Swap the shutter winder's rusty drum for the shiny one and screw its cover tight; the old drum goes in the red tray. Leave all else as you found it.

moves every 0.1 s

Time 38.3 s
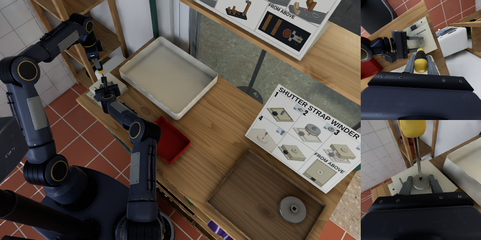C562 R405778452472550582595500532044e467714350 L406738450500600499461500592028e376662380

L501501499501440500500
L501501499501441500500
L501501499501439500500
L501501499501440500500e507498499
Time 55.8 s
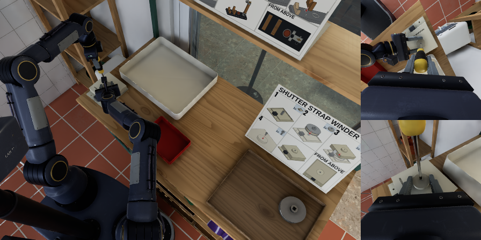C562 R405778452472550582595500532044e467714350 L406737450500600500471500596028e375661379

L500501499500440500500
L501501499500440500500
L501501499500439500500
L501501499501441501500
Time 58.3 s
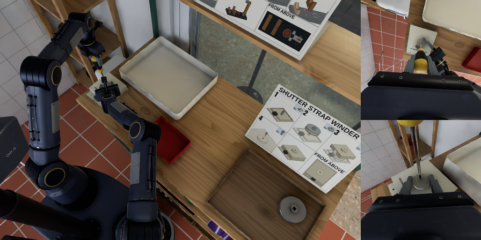C562 R405778452472550582595500532044e467714350 L406735450500600500580500440028e395658374

L500496498500557500500
L500498499500558500500
L500499499500559500500
L500499498500558500500
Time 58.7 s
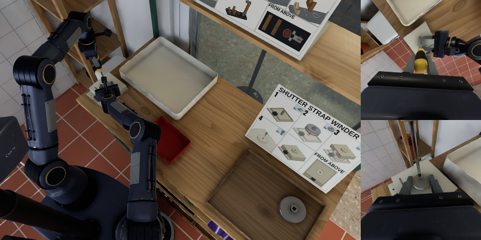C562 R405778452472550582595500532044e467714350 L406734450500600500507500400028e390658375

L500499498500559500500
L500498498500559500500
L501498498500560500500
L500499498500558500500
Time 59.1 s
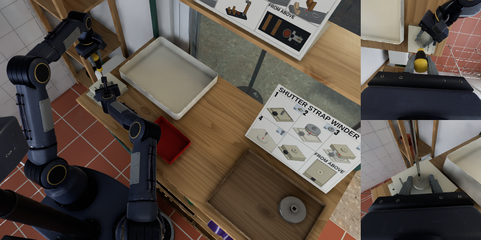C562 R405778452472550582595500532044e467714350 L406734450500600500429500429028e386658376

L500499499500560500500
L500499499500560500500
L501498498500559500500
L500499498500560500500
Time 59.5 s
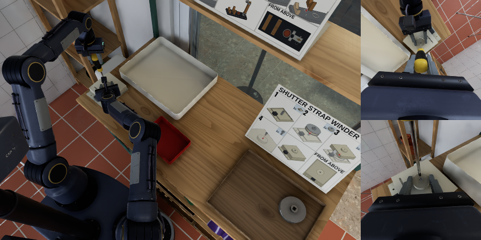C562 R405778452472550582595500532044e468714350 L406734450500600500400500509028e382659377

L500499498500560500500
L500499498500560500500
L501498499500559500500
L501499499500559500500e489506506
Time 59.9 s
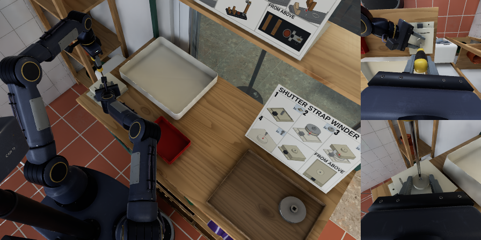C562 R405778452472550582595500532044e467714350 L406734450500600500442500582028e378660378

L501499498500560500500
L500499498500559500500
L500498498501559500500
L500499499501555500500
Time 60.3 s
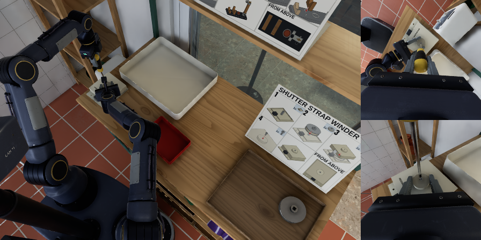C562 R405778452472550582595500532044e467714350 L406734450500600500527500596028e374662379

L500499499500535500500
L501499499500513500500
hold
hold
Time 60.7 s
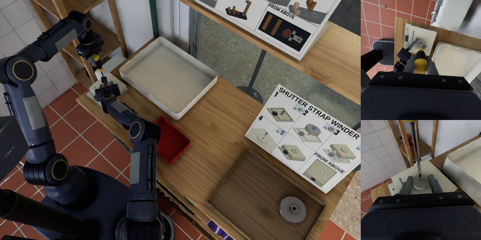C562 R405778452472550582595500532044e468714350 L406735450500600500555500583028e372663380

L500502498
L500505498
L501507498
L501506498500496500500
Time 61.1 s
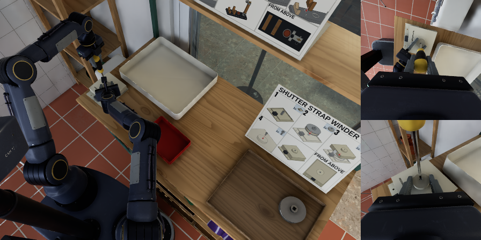C562 R405778452472550582595500532044e467714350 L406737450500600500555500584028e372663380

L500503498500476500500
L500501498500454500500
L501501499500442500500
L501501499500441500500
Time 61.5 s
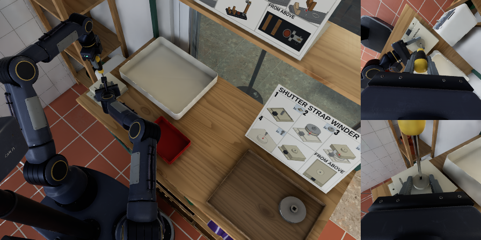C562 R405778452472550582595500532044e467714350 L406737450500600500514500599028e375662380

L501501499500440500500
L501501499500439500500
L501501499500439500500
L501501498501441500500
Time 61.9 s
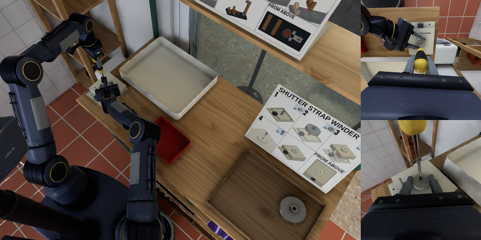C562 R405778452472550582595500532044e467714350 L406737450500600499425500566028e379660379

L501501498501441500500
L500501499501440500500
L500501500500439500500
L500501499500439500500
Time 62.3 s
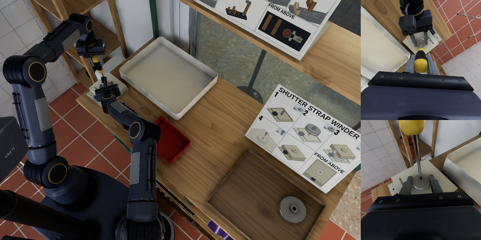C562 R405778452472550582595500532044e467714350 L406737450500600500400500497028e383659378

L501501499501440501500
L501501499501439501500
L500501499501440501500
L500501499500439500500
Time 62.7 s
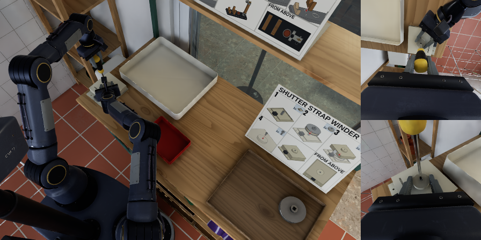C562 R406778452472550582595500532044e467714350 L406737450500600500447500415028e388658376

L500501498500439500500e509501500
L500501498500439501500
L500501498500439501500
L500501498500441501500
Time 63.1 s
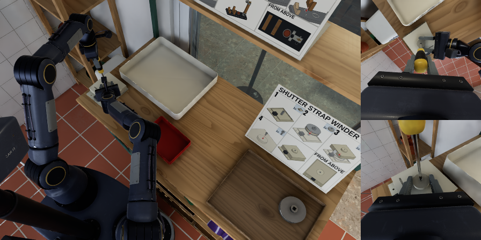C562 R406778452472550582595500532044e467714350 L406737450501600500531500405028e392658375

L500501498500440501500
L500501498500444501500
L500501498500464500500
L500501498500486500500
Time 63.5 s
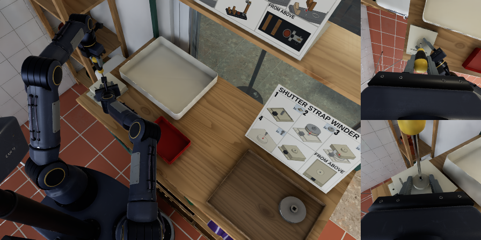C562 R406778452472550582595500532044e467714350 L406737450501600500587500450028e396658375

hold
hold
L501496498
L501489498500500501500
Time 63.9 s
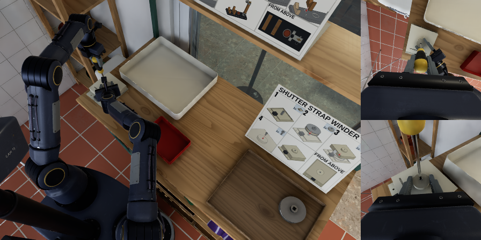C562 R405778452472550582595500532044e467714350 L406737450501600500588500452028e397658374

L500473499502501501500
R501498498 L498461502506503501500
R501495498 L494456507514507502500
R501490498 L491460512522510503500
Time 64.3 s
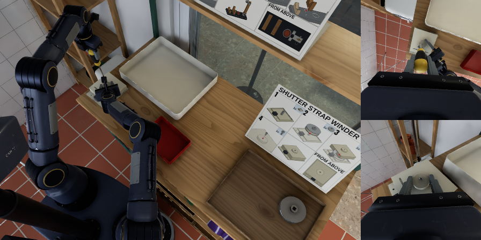C562 R406778452472550582595500532044e468713350 L405724452499600510585506448028e394653369

R500480498 L488462516528514504500
R500472498 L487465516530516505500
R500465499 L486465515531516505500
R500463498e498472494 L488466513529516505500
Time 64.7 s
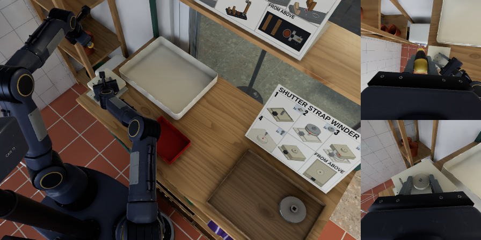C562 R406767452473550582595500532044e468705349 L400708460501586551572535440028e384644354

R503463495e502471493 L491473508523513504500
R508467490500501500500e509473493 L495482504516509503500
R519477478500502500500 L498490501
R530487466500503500500 L500495499503501500500
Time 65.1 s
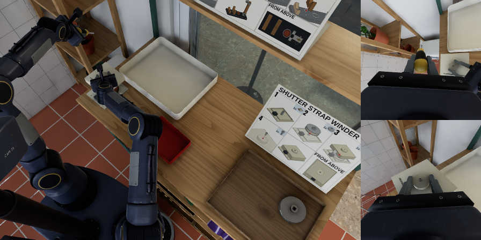C562 R409754447474550582595499531044e472693345 L397700463506571570561552441028e375641347

R538495458500504500500 L501498499501500500500
R541498453500504500500
R543500450500504500500
R541501452500504500500
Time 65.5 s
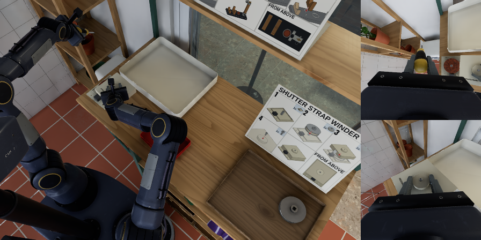C562 R425753428478550584597499525044e493684338 L397700463506571570561553441028e375641347

R536506458500504500500
R530513465500504500500
R518526478
R509537490
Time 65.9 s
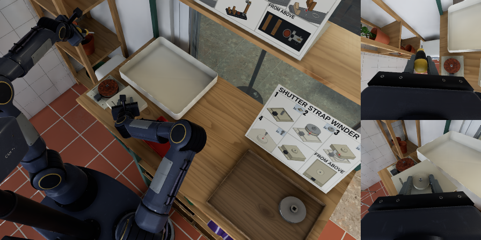C562 R437759413483550585598499521044e505686333 L397700463506571570561553441028e375641347

R502541497
R500540498
R500533498
R501524498
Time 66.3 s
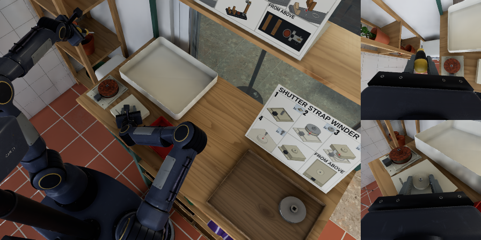C562 R438774413483550585598499520044e506700338 L397700463506571570561553441028e375641347

R501514499
R501508499
R500503499
hold
